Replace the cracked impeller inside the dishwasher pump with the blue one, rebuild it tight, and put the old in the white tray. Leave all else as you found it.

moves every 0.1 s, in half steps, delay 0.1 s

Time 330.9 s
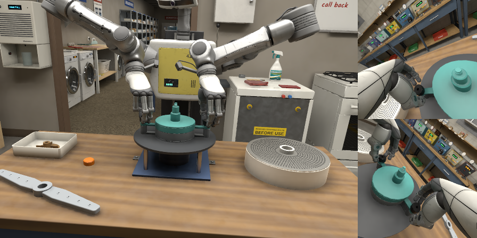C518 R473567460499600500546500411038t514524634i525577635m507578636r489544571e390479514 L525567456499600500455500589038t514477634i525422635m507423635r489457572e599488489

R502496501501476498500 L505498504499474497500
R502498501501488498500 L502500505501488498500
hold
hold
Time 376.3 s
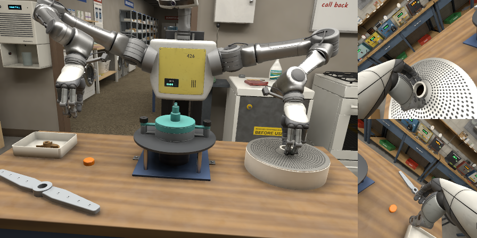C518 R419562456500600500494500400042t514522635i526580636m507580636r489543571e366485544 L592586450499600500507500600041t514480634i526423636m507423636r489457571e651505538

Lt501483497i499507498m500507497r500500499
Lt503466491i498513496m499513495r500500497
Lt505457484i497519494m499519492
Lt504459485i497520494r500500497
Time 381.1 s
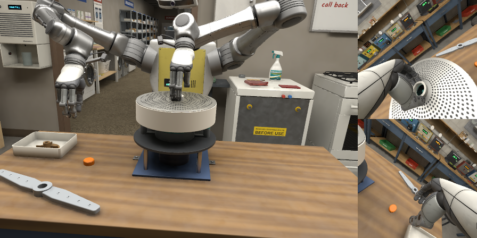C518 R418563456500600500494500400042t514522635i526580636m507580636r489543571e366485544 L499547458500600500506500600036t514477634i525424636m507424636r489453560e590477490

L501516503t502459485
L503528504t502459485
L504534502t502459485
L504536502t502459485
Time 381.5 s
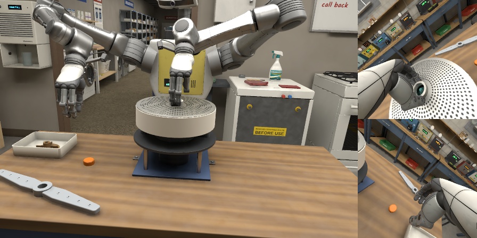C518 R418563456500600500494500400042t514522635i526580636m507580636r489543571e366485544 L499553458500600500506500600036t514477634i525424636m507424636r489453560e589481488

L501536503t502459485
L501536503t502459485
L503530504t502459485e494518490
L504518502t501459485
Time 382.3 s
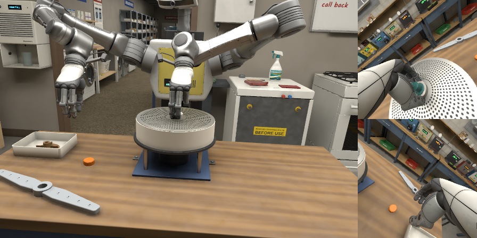C518 R418563456500600500494500400042t514522635i526580636m507580636r489543571e366485544 L499561458500600500506500600036t514477634i525424636m507424635r489453560e588486486

Lt501459485
R502498496t500497500i500502500m500502500e507494490 Lt500478494i499512497m500511496
R501498485500504500500t499494500i500505500m500506500 Lt500499500i500501500m500501500
R497500461500508500500t499491500i500509500m500509500 L502498501t500501500i500499500m500499500
R494506435500514500500t498490500i500510500m500511500
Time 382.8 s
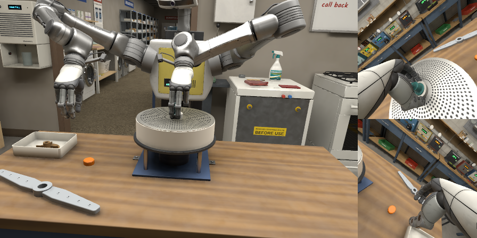C518 R418563452500600500491500400052t513517635i526585636m507585636r489543571e367484541 L499561458500600500506500600040t514479634i526423636m507423636r489453560e588486485

R490518415500518500500 L502492501t500499500i499499500m500499500
R488538405499520502500e546510414 L504482502t500500499m500499500
R487554403497520501500e551520409 L504462502t500503500i500495500m500495500
R488564405497520501500 L501440503t499506500i500492500m500493500r500502505
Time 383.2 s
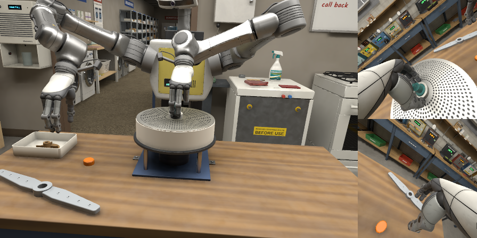C518 R415570433500600501478501402067t512510635i526592636m507593636r489543571e376486525 L499558458500600500506500600043t514480634i525421636m507421636r489453560e589484487

R489570412497518501500 L505430503t499507500i500490500m500491500r500503507
R490574415497518501500 L515436501i500494500r500503507
R490572420497518501500 L535454497t500502500i500498500r500501506
R493568428497516501500 L561474494e553490528
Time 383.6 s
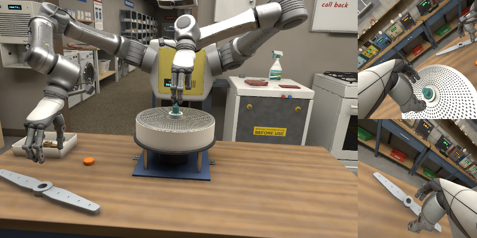C518 R412585415500600502466502406067t512509635i526592636m507593636r489543571e385496509 L502546458500600500506500600058t512487634i525412636m507412636r489457568e593478491

R496556445496512503500 L585490490r500500503
R498536468 L604496488t500499500
R498518486497504501500 L615498487
R500506496 L618498486
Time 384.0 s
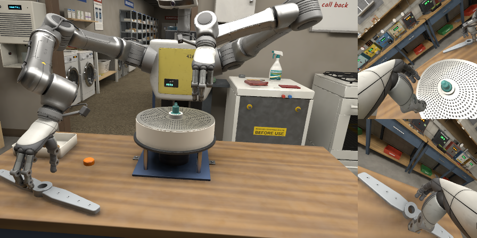C518 R411594406500600501460501408067t512509635i526592636m507593636r489543571e391504502 L522545454499600500506500600058t513486634i525412636m507412636r489457571e611480500

L618498486e590522562
L616498485e583518567
L614498484e576520568
L616500485e569524569
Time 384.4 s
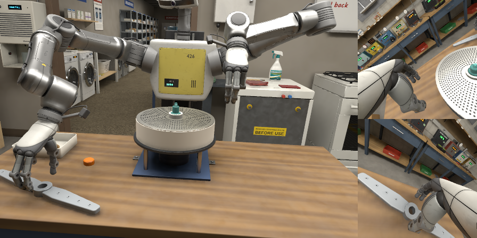C518 R412594406500600500460500408067t512509635i526592636m507593636r489543571e391504501 L543545451499600500506500600058t513486634i525412636m507412636r489457571e626483511

L614504484e561526567
L612510485e554526564
L600526486e544528552
L583546489e533530538
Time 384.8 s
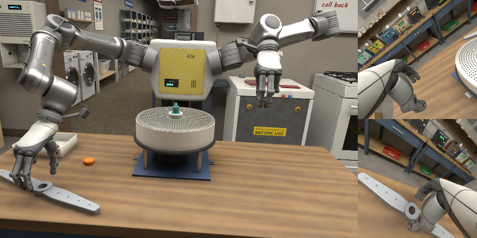C518 R412594406500600500460500408067t512509635i526592636m507593636r489543571e391504501 L569547447500600500506500600058t513486634i525412636m507412636r489457571e642489529

L562552492e522526524
L538542496
L520524501
L508510502
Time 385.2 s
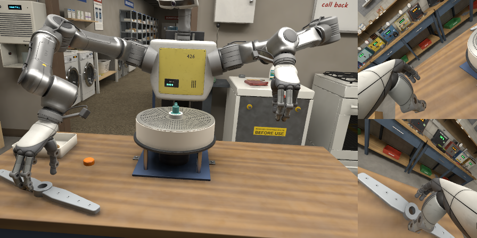C518 R412594406500600500460500408067t512509635i526592636m507593636r489543571e391504501 L578556446500600500506500600058t513486634i525412636m507412636r489457571e646494533

hold
hold
R499498502 L496498503
hold
hold
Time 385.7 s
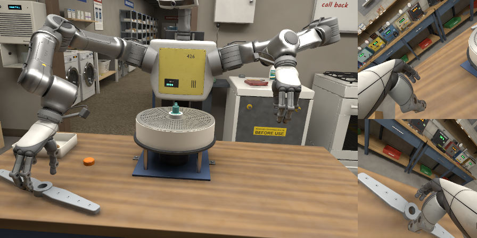C518 R412594406500600500460500408067t512509635i526592636m507593636r489543571e391504501 L578557446500600500506500600058t513486634i525412636m507412636r489457571e646494533

R498498504
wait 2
R499498502
hold
R499500502t500499500i500499500m500498500
R499508502t500502500i500496500m500495500
R499516502500502500500
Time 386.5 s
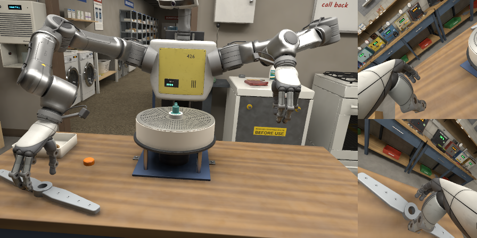C518 R411595406500600500460500408066t512509635i526591636m507591636r489543571e391505501 L578557446500600500506500600058t513486634i525412636m507412636r489457571e646494533

R499524502i500496500m500495500
R499526502500502500500i500495500m500494500
R499522502500502500500t500502500i500495500
R499514502i500495500m500494500
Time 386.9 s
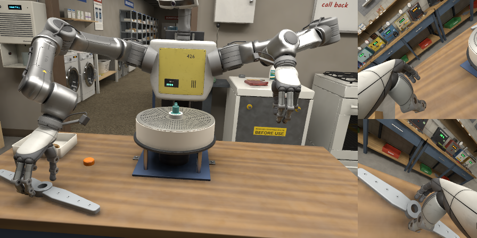C518 R411600406500600501459501409058t512511635i526586636m507585636r489543571e391507500 L578557446500600500506500600058t513486634i525412636m507412636r489457571e646494533

R501508503497502501500i500494500m500494500
R501504503t501503500i500494500m500494500
Ri500494500m500494500
Rt501504500i500494500m500494500
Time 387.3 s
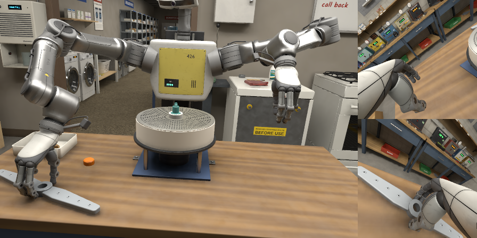C518 R411601406500600500458500409047t513514635i526578636m507577636r489543571e392508499 L578557446500600500506500600058t513486634i525412636m507412636r489457571e646494533

Rt501505500i500494500m500494500
Rt501506500i500494500m500494500
Rt501507499i500496499m500496499
Rt502521496i499491497m500491496r500500498
Rt503535491i498485495m499485493r500500497
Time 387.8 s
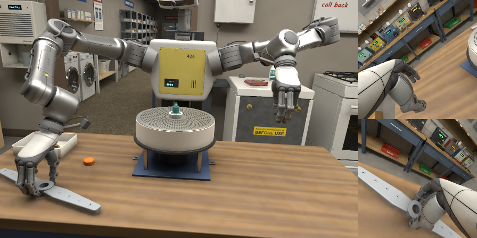C518 R411601406499600500458500409041t513516635i526573636m507573636r489543571e392508499 L578557446500600500506500600058t513486634i525412636m507412636r489457571e646494533

Rt504538489i497482494m499483492r500500497
R499498502t504538489i497480494m499481492r500500497
R499496502t504538489r500500497
R498488504t503538489r500500497
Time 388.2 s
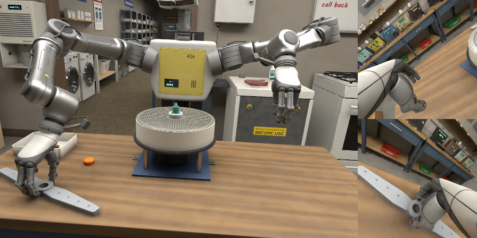C518 R411602406499600500458500409038t513518634i526573635m506572635r489543567e392508499 L578557446500600500506500600058t513486634i525412636m507412636r489457571e646494533

R500476504t503538489r500501497
R501454503t503538489r500501497
R503434504t503538489r500501497
R514416509501498498500t503538489e500456513
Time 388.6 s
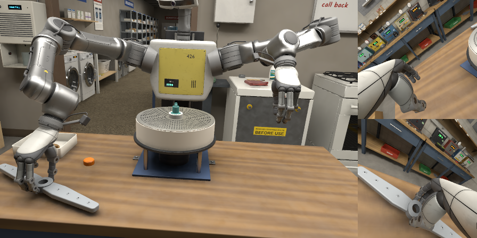C518 R411597406499600500458499409038t513518634i526573636m506572635r489544564e391506501 L578557446500600500506500600058t513486634i525412636m507412636r489457571e646494533

R526408519t503538489r500501498e501448516
R546408529500494500500t503538489
R559414538500492500500t503538489r500502499 L501498503
R569420545502492501500t503538489
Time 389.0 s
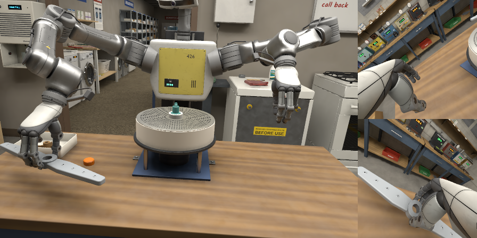C518 R418578410500600499460499408038t513518634i526573636m506572635r489545561e390492506 L578557446500600500506500600058t513486634i525412636m507412636r489457571e646494533

R575424547502490501500t503538489
R577424548502490501500t503538489
R577424548503490499500t503538489m500482493
R577426548501490498500t503538489
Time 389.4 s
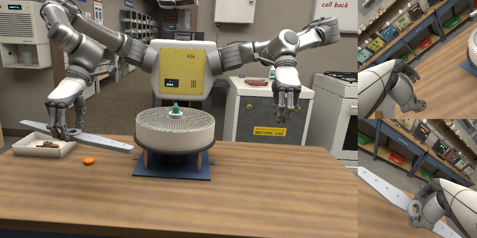C518 R433562419499600500466499406038t513518634i526573636m506572635r489547560e392482510 L579557446500600500506500600058t513486634i525412636m507412636r489457571e646494533

R577428548501490498500t503538489e523456511
R578430549500490500500t503538489
R582436551502490501500t503538489
R589452554502490501500t503538489
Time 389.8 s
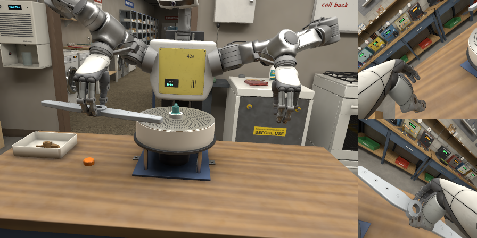C518 R449548428499600499473499404038t513518634i526573636m507572636r489547560e397472513 L578557446500600500506500600058t513486634i525412636m507412636r489457571e646494533

R592468558503488499500t503538489
R596484560501488498500t502538489
R593494561501488498500t502538489e548476488
R595498561500488500500t502538489
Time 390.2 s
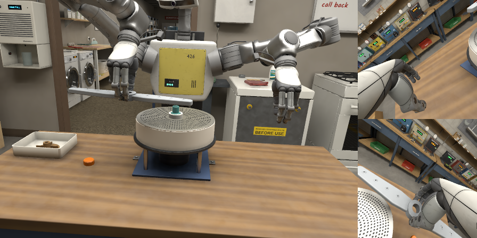C518 R468543440500600500481499402038t513518634i526573636m507572636r489547560e405467512 L579557446500600500506500600058t513486634i525412636m507412636r489457571e646494533

R597498561500488500500t502538489
R592498558500488500500t502538489
R585498554503488499500t502538489
R569502547503490499500t502538489
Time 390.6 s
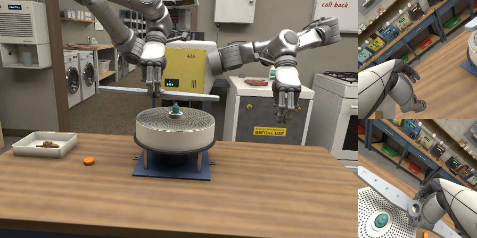C518 R488543452499600499489499401038t513518634i526573636m507572636r489547560e417462510 L579557446500600500506500600058t513486634i525412636m507412636r489457571e646494533

R551508536501494498500t502538489
R533518525500496500500t502538489e532498489
R517526515t502538489e526504488
R505524507t502538489e514508489
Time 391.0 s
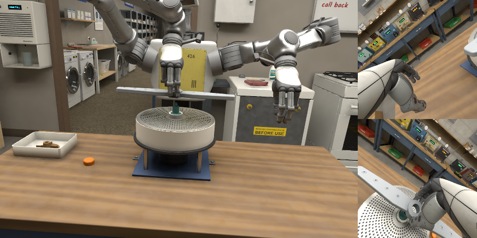C518 R498545458499600500493500400038t513518634i526573636m507572636r489547560e422461508 L579557446500600500506500600058t513486634i525412636m507412636r489457571e646494533

R501516503t502538489e505510489
R499506502499498497500t502538489e501506494
Rt502538489
Rt502538489
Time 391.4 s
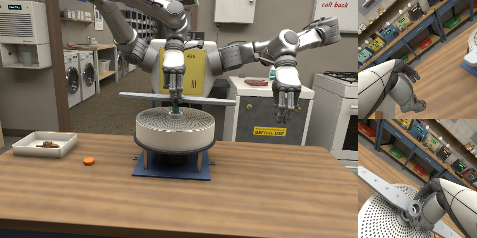C518 R499549458499600500494500400038t513518634i526573636m507572636r489547560e424462507 L579557446500600500506500600058t513486634i525412636m507412636r489457571e645494533

Rt502538489
Rt502538489
R494500499t502538489
R491502496t502538489
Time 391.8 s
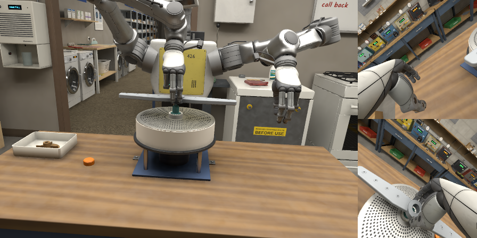C518 R499549458500600500494500400038t513518634i526573636m507572636r489547560e424462507 L579557446500600500506500600058t513486634i525412636m507412636r489457571e646494533

R493506497t502538489
R496508500t502538489
R498512504t502538489
R498514504t502538489
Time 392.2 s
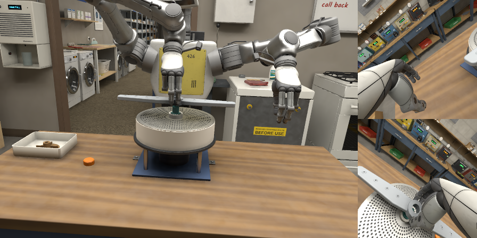C518 R498551457500600500494500400038t513518634i526573636m507572636r489547560e424463506 L579557446500600500506500600058t513486634i525412636m507412636r489457571e646494533

R499516502t502538489
R499518502t502538489
R498522504t502538489
R498520504t502538489
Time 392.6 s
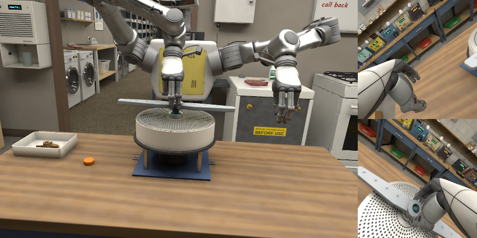C518 R498555457500600500494500400038t513518634i526573636m507572636r489547560e425465504 L579557446500600500506500600058t513486634i525412636m507412636r489457571e646494533

R496514503t502538489
R496508503t502538489
Rt502538489
R498500504t502538489
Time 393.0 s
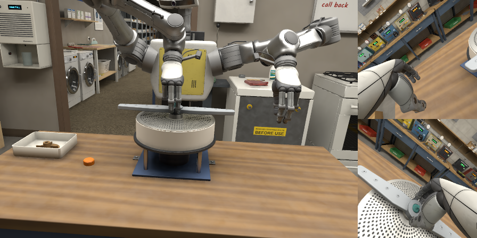C518 R498558457500600500495500400038t513518634i526573636m507572636r489547560e425466503 L579557446500600500506500600058t513486634i525412636m507412636r489457571e646494533

Rt502538489
Rt502538489
Rt501529493i498485496m499486495
Rt500510499i499495499m500495499
Rt500499500i500501500m500501500
hold
Ri500501500
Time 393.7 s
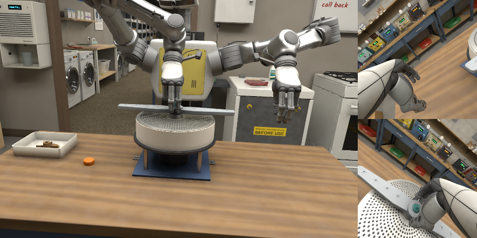C518 R498558457500600500494500400042t513516634i526575636m507574636r489547560e425466503 L579557446500600500506500600058t513486634i525412636m507412636r489457571e646494533

Rt500499500m500501500
Rt500498500i500502500m500503500
Rt499496499i499508499m500509499r500499503
Rt499495499i499512499m500512499r500499506
Rt499494500i500512500m500512500
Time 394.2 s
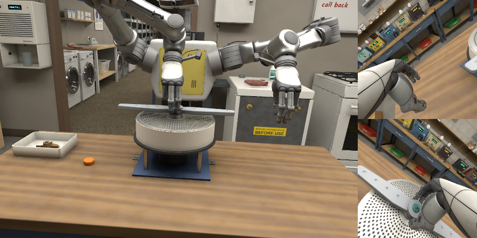C518 R498558457500600500494500400054t512513634i525583635m507582635r489546563e425466503 L579557446500600500506500600058t513486634i525412636m507412636r489457571e646494533

Rt500498500i500507500m500507500r500499506
Rt500501500r500498505
hold
R499496502t500502500r500499502
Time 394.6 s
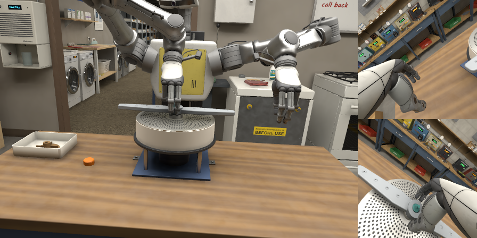C518 R498558457500600500494500400062t512511634i526589635m507589635r489544570e425466503 L579557446500600500506500600058t513486634i525412636m507412636r489457571e646494533

R499494502
R497486501r500500501
R496474503
R496454503
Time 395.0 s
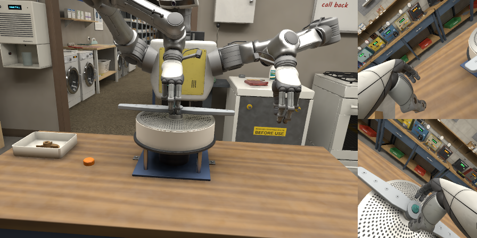C518 R498555457500600500494500400061t512512634i526589635m507589635r489544571e424465504 L579557446500600500506500600058t513486634i525412636m507412636r489457571e646494533

R495440502
R482442500
R461456499e464488525
R431476495
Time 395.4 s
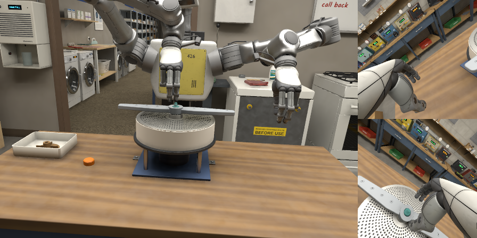C518 R496545457500600500494500400061t512512634i526589635m507589635r489544571e421462508 L579557446500600500506500600058t513486634i525412636m507412636r489457571e646494533

R406492492
R389500491
R383500490e408522542
R381500489
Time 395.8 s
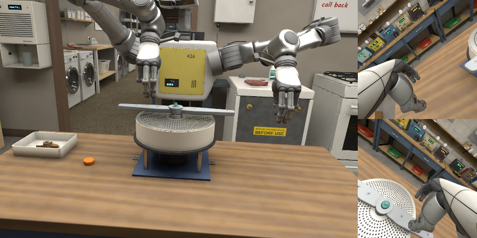C518 R477544455500600500494500400061t512512634i526589635m507589635r489544571e405464515 L578557446500600500506500600058t513486634i525412636m507412636r489457571e646494533

R383502490
R383516490
R387532490e433538541
R395552491
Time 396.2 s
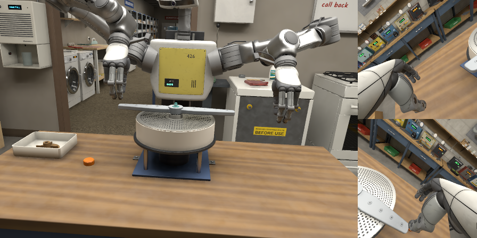C518 R453546453500600500495500400061t512512634i526590635m507589635r489544571e387470525 L579557446500600500506500600058t513486634i525412636m507412636r489457571e646494533

R406566492
R419580494
R430588493
R451594496
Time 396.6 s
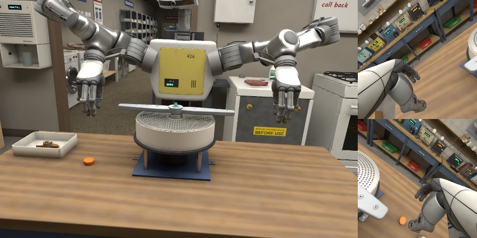C518 R433563450500600500495500400061t512512634i526590635m507589635r489544571e374481532 L578557446500600500506500600058t513486634i525412636m507412636r489457571e646494533

R470594499499502502500e496534476
R486592502e508528466
R496590503e510532461
R501582503e510534461
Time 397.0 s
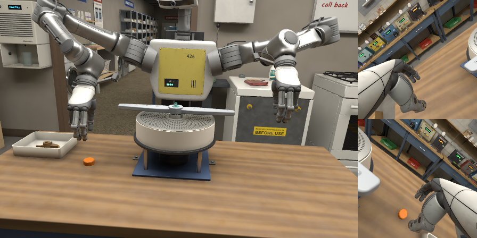C518 R428583450499600500494500400061t512512634i525590635m507589635r489544571e374488526 L578557446500600500506500600058t513486634i525412636m507412636r489457571e646494533

R501568503e510532465
R499546502
R501528503
R501510503
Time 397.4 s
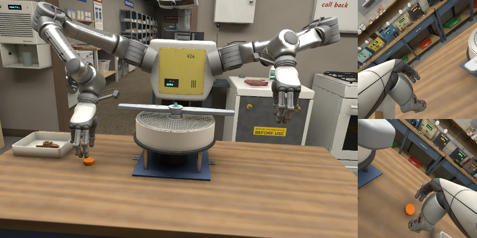C518 R428594450500600500494500400061t512512634i525590635m507589635r489544571e375493521 L578557446500600500506500600058t513486634i525412636m507412636r489457571e646494533

hold
R499498502
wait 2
R502508496t501504500i500496500m500496500
R502518492t501505500i500495500m500495500
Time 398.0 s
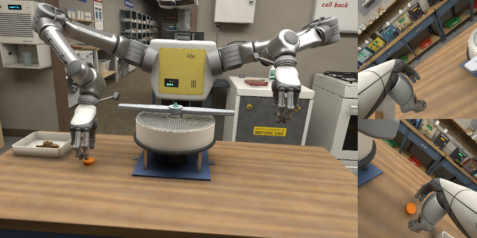C518 R428594450499600500494500400061t512512634i525589635m507589635r489544571e375493521 L578557446500600500506500600058t513486634i525412636m507412636r489457571e646494533

R501526489t501505500i500495500m500495500
R501528494t501504500i500495500m500495500
R501522498t501504500i500495500m500495500
R499516502i500495500m500495500
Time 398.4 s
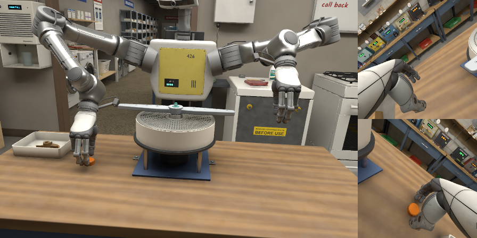C518 R429600448499600500494500400047t513519634i525582635m507582635r489544571e376497518 L578557446500600500506500600058t513486634i525412636m507412636r489457571e646494533

R499508502t501503500i500495500m500495500
R499504502t501503500i500495500m500495500
Rt501504500i500496500m500495500
Ri500496500m500495500
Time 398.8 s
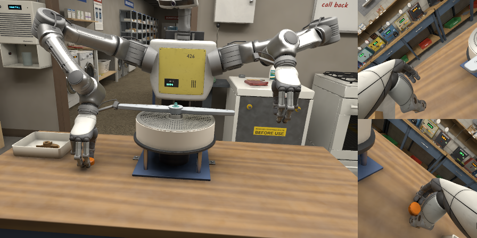C518 R429602448499600500494500400037t514522634i525576635m507576635r489544571e376498517 L578557446500600500506500600058t513486634i525412636m507412636r489457571e646494533

Rt501503500i500496500m500495500
Rt501503500i500496500m500495500
Rt501504500i500496500m500495500
Ri500495500m500495500
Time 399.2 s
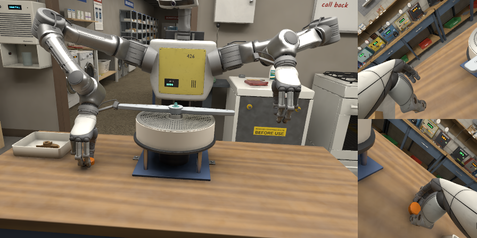C518 R429602448499600500494500400030t514525634i525572635m507571636r489544571e376498517 L578557446500600500506500600058t513486634i525412636m507412636r489457571e646494533

R501500503t500499500i500495500m500499500
Rt500506499i500498499m500497498
Rt502518496i499494498m500493497r500500497
R499498502t503529492i498490496m499488495
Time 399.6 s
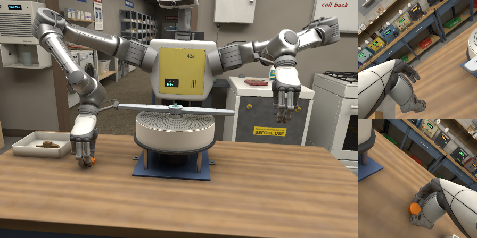C518 R429602448499600500494500400027t515526634i526570635m507568635r489544571e376498517 L578557446500600500506500600058t513486634i525412636m507412636r489457571e646494533

R499488502t503529491i498488496m499487495r500500497
R499476502t503528491i498486496m499486494r500500497
R499452502t502527491r500500497
R499432502t502527491r500500497e498462521
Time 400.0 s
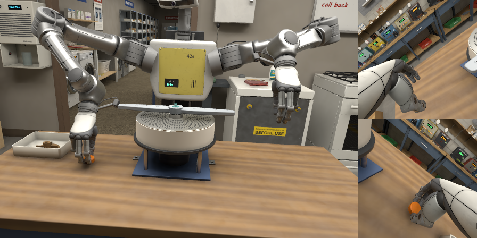C518 R429597448499600500494500400025t515528634i526570635m506568635r489544566e376496519 L578557446500600500506500600058t513486634i525412636m507412636r489457571e646494533

R501414503t502527491r500501497e497454530
R501406503t502527491r500501497e498454532
R501404503t502527491r500501497
R504404502501498498500t502527491r500501497
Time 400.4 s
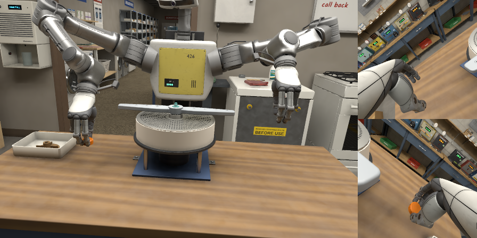C518 R429579448499600500494500400025t515528634i526570635m506568635r489545563e375486526 L578557446500600500506500600058t513486634i525412636m507412636r489457571e646494533

R518404504501494498500t502527491
R537404507500490500500t502527491r500501498
R559408511500484500500t502527491r500501499
R578416513500480500500t502527491e527466491
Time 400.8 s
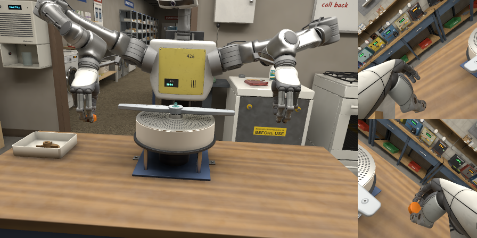C518 R436560449500600500501500400025t515528634i526570635m506568635r489546560e375480531 L578557446500600500506500600058t513486634i525412636m507412636r489457571e646494533

R589424514500476500500t502527491e535464483
R595430515500474500500t502527491
R600446518500472500500t502527491i497485495
R607460518501472498500t502527491
